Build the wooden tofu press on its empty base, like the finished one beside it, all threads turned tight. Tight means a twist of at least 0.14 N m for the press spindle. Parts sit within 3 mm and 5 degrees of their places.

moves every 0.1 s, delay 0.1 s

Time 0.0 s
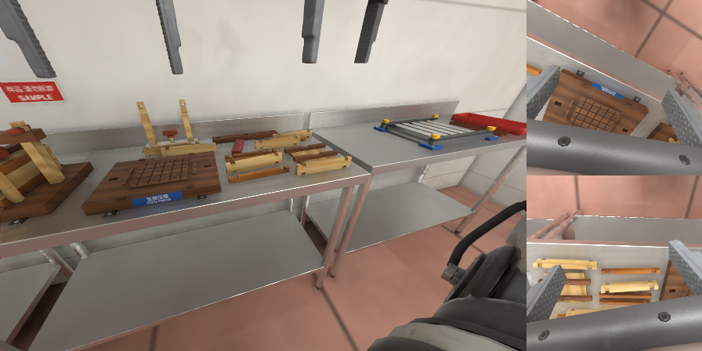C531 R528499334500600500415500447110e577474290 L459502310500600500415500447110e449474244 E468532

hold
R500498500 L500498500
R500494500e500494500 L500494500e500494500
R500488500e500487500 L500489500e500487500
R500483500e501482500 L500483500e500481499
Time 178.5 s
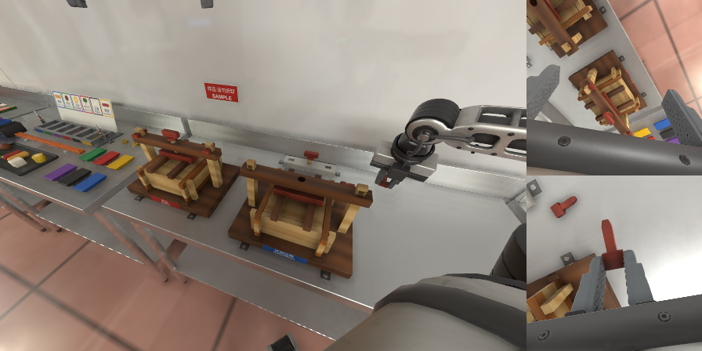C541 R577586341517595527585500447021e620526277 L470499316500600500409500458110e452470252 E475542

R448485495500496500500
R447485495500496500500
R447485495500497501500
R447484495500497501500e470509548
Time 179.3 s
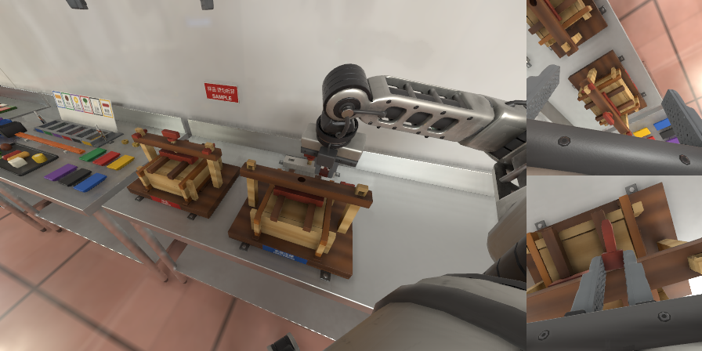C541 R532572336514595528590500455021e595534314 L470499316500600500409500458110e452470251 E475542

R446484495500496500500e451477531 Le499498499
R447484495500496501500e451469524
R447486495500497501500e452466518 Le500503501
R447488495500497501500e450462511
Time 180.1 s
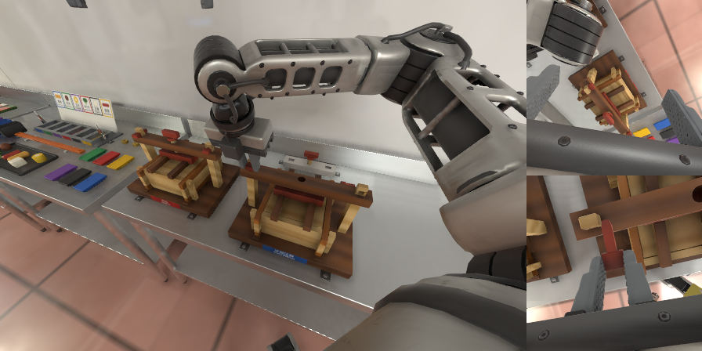C541 R489569332512595529593499464021e553517329 L470499316500600500409500458110e452470252 E475542

R493523500500498501500
R499511500
hold
hold
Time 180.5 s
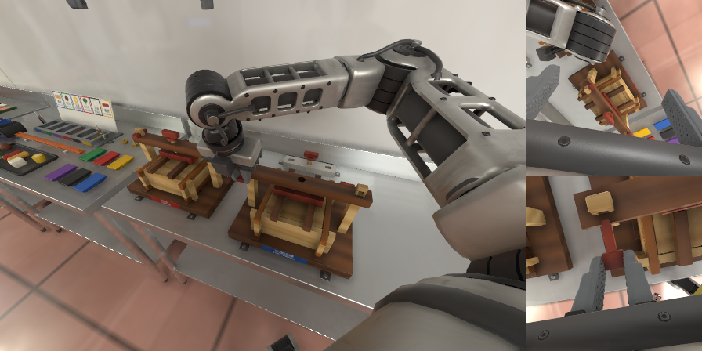C541 R487575332511595529594500466021e552520330 L470499316500600500409500458110e452470252 E475542

hold
R500501502
R501502505
R502502507
R502501507
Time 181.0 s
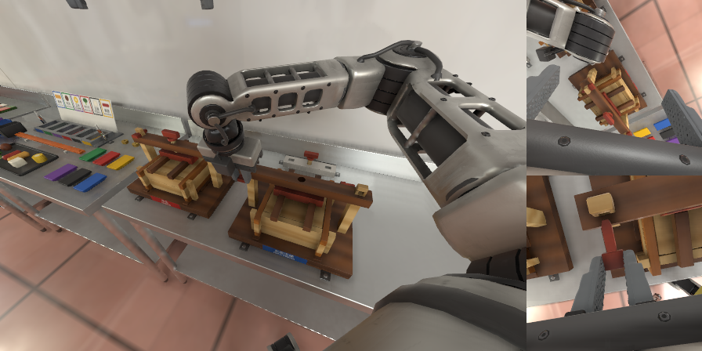C541 R487575333511595529594500466021e553520330 L470499316500600500409500458110e452470252 E475542

R503499508498500501500
R504498509497500502500
R504498510496500502500
R504499511496500501500
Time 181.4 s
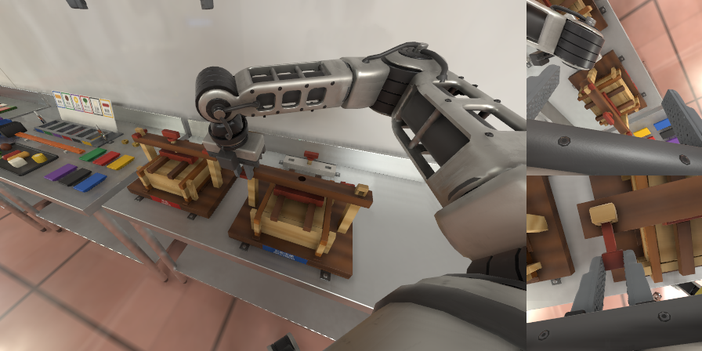C541 R488575337509596526594501466021e556521329 L470499316500600500409500458110e452470252 E475542

R505500514
R505501515500500500500
R504501512
hold
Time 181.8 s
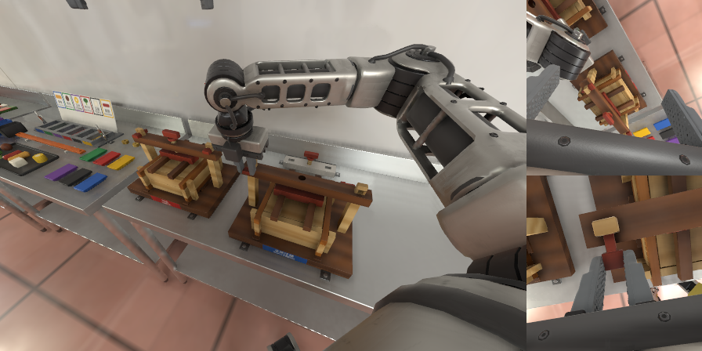C541 R490575340508597521594500466021e558522330 L470499316500600500409500458110e452470252 E475542

hold
hold
R503501510503501499500
R505502514504501499500
R506502516504501499500
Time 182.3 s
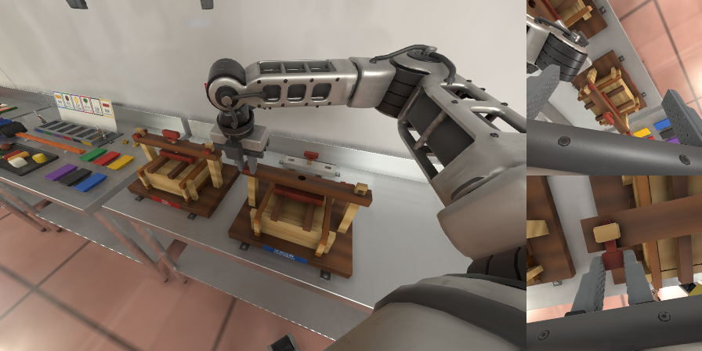C541 R490575342508597522594500466021e558522330 L470499316500600500409500458110e452470252 E475542

R506501515
R504501511
hold
R500501500502500499500
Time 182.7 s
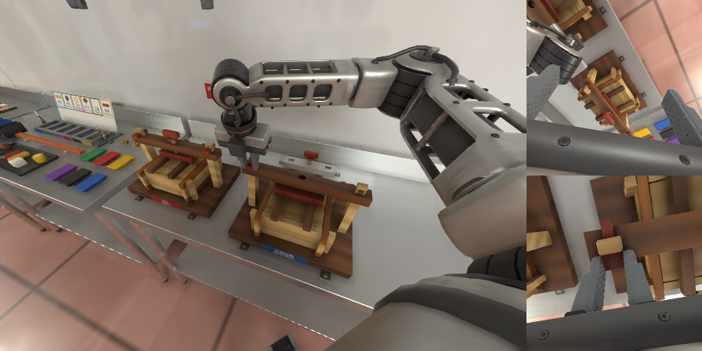C541 R491575345508597524594500466021e559522329 L470499316500600500409500458110e452470252 E475542

R498501495503500499500
R497501492504500499500
R497501492504500499500
R498501495503500499500
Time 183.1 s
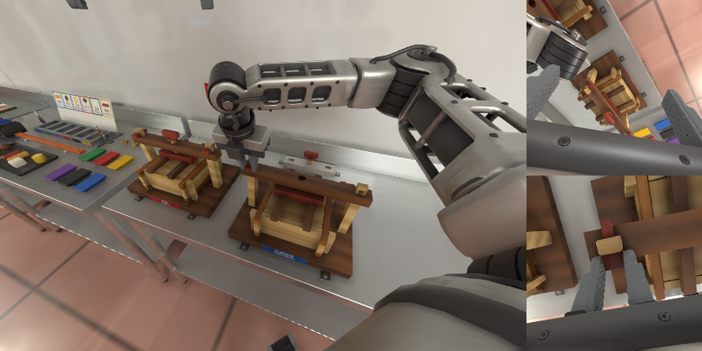C541 R490575342510595528594501466021e557521329 L470499316500600500409500458110e452470252 E475542

hold
hold
hold
R500500500499500500515
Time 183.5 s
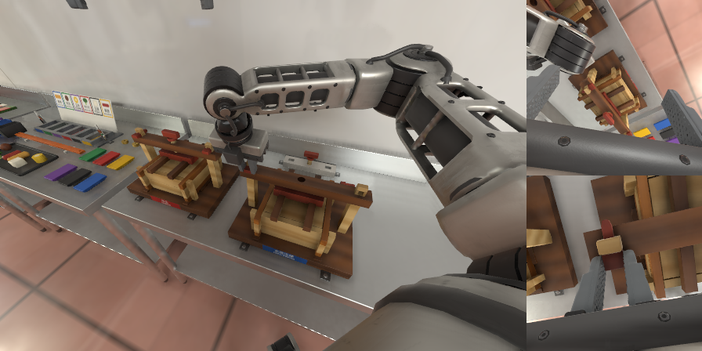C541 R490576342510595530594501466021e557521329 L470499316500600500409500458110e452470252 E475542

hold
hold
hold
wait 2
R502483501
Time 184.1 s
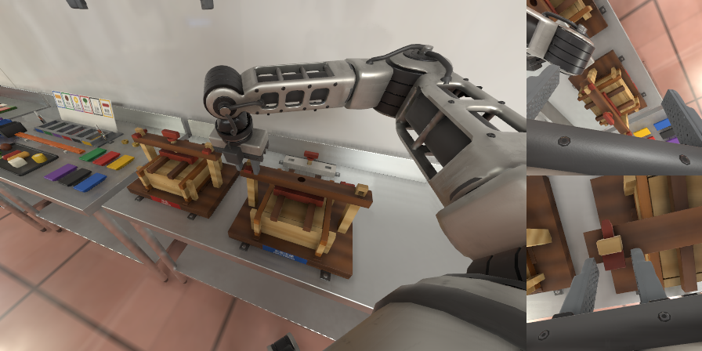C541 R490576342510595529594500466036e557521329 L470499316500600500409500458110e452470252 E475542

R507468503500500500503
R523471509500499500500
R538487515500496499500
R545504519499486499500
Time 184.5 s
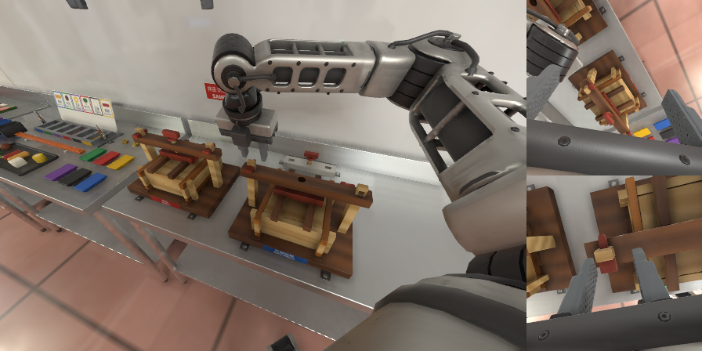C541 R499565345510595529595500468039e566518327 L470499316500600500409500458110e452470252 E475542

R544516519498476499500e553511484
R544522518498472499500
R543523518498471499500
R543525517498471498500
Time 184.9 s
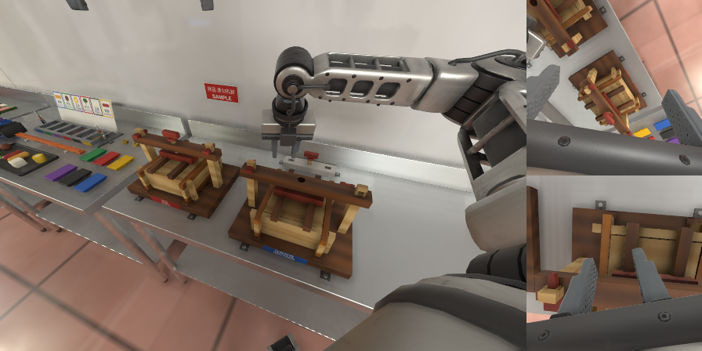C541 R518574353500596528600498506039e588524319 L470499316500600500409500458110e451470252 E475542

R543525517498471498500
R543524517498471498500
R543524517498471498500
R543525517497471498500
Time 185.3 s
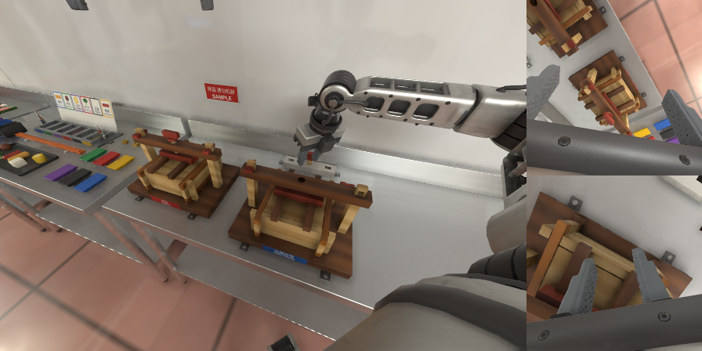C541 R537584360491597523588497547039e602530308 L470499316500600500409500458110e451470252 E475542

R543525517497471499500
R543524517498470499500
R544524516498470499500
R544524516498471498500
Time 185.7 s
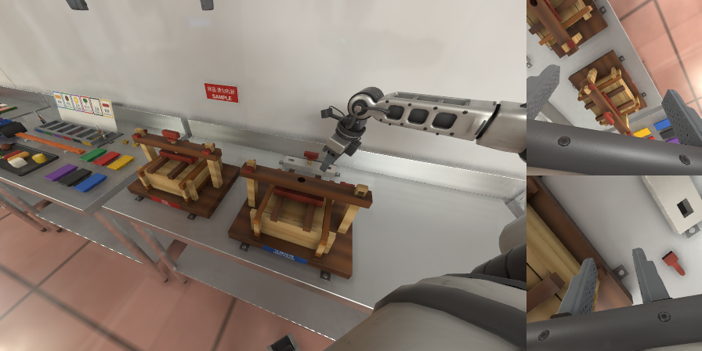C541 R556595368485598514561499580039e607532303 L470499316500600500409500458110e451470252 E475542

R543524516498471498500
R538521515499474499500
R531517512499479499500
R518510507500487499500
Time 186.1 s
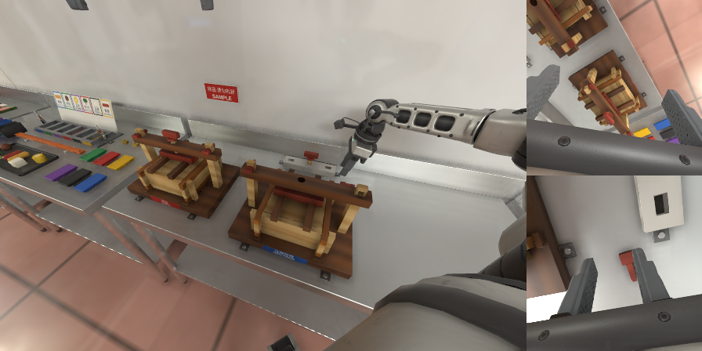C541 R572604374483598505528500596039e605534304 L470499316500600500409500458110e451470251 E475542

R506503502
hold
hold
R500500500
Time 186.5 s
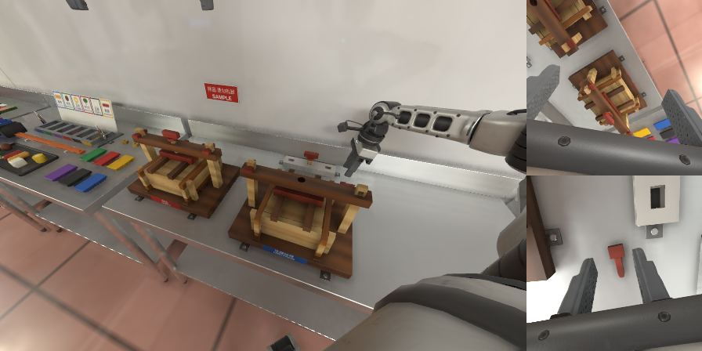C541 R574605374483598504524500597039e605534305 L470499316500600500409500458110e451470251 E475542

hold
R500507500
R499518500
R499527499e495503507
R500531499
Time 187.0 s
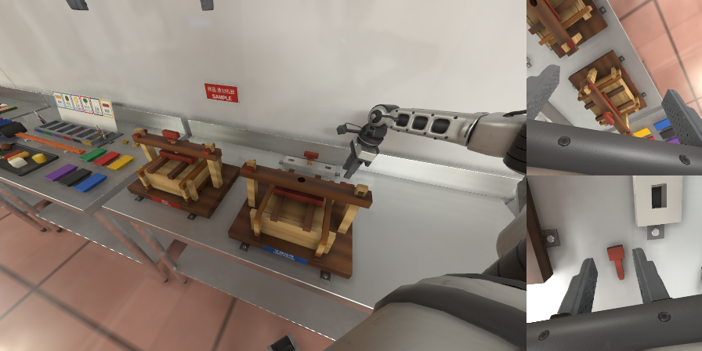C541 R573610374483598504524500597039e604535306 L470499316500600500409500458110e452470252 E475542

R500527500500501500500
R500521500
R500511500
R500504500
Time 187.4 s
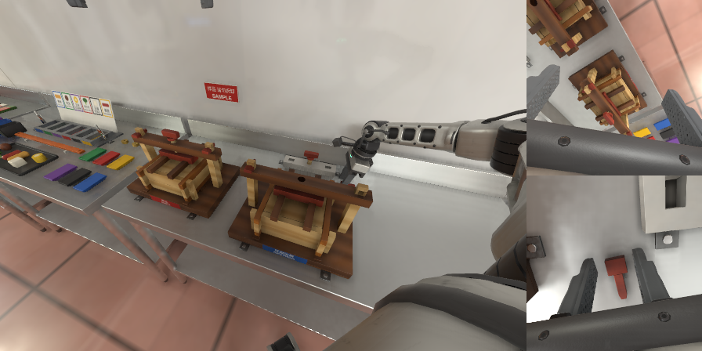C541 R574620374483598504525500597039e602537308 L470499316500600500409500458110e452470252 E475542

hold
hold
R500500500500500500461
hold
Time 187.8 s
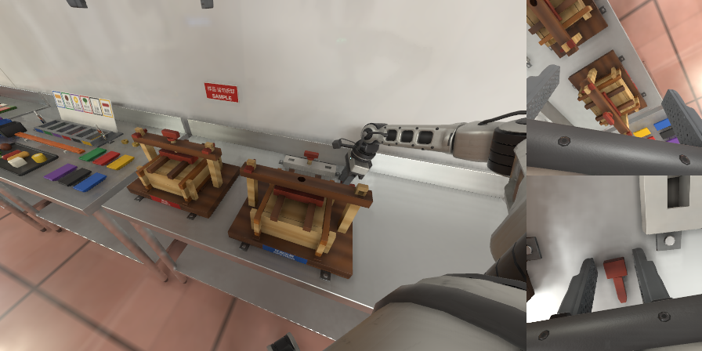C541 R573621374483598504524500597030e601537308 L470499316500600500409500458110e452470252 E475542

hold
hold
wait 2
R499485497500494500500
R497469493500487500500
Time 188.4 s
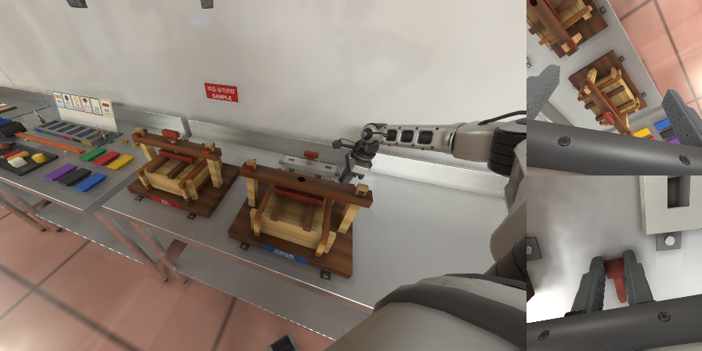C542 R573618373483598504521500598021e602537307 L470499316500600500409500458110e452470252 E475542

R494458483500481500500
R491456474499477500500
R488457467499475500500
R487459463499474500500
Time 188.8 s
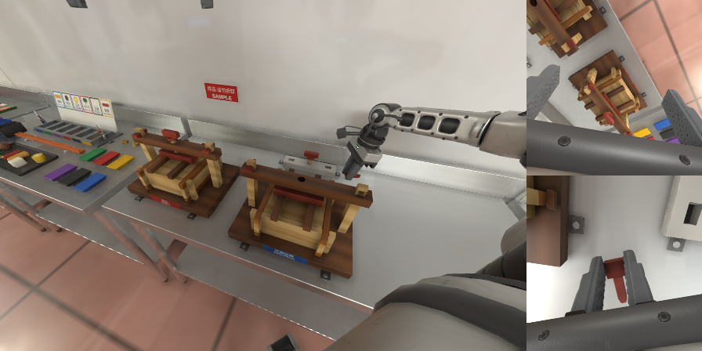C541 R570600364483598498489500599021e609532300 L470499316500600500409500458110e452470252 E475542

R487460462500474500500
R486460461499474500500
R486461461499474500500
R486461461499474500500
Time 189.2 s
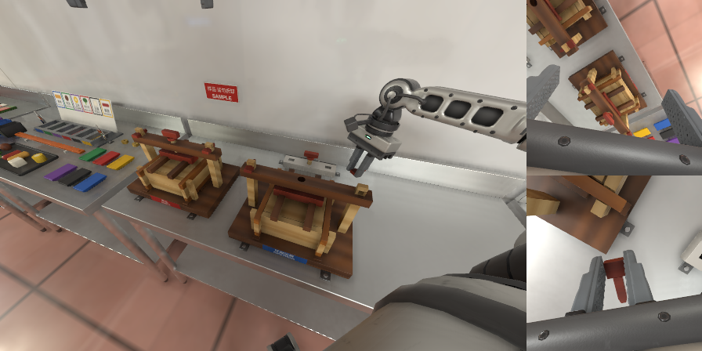C541 R564583347485599492453500588021e614531292 L470499316500600500409500458110e452470252 E475542

R486461461499474500500
R486461461499474501500
R486463460499475501500
R485466458499475500500
